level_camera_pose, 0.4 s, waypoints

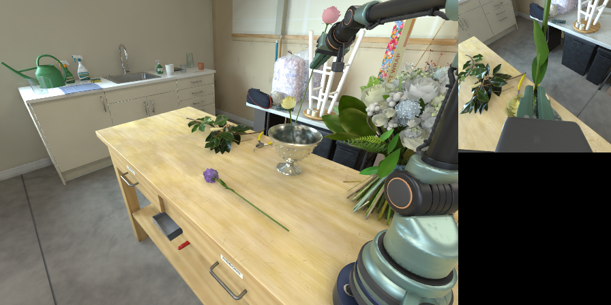R 287 112 790, -4 56 83, 98 17 -6, 4. Camera 532, 0 49 87, 100 0 0
R572528448496556583598517494004

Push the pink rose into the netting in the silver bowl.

R568548446494556582598517496005
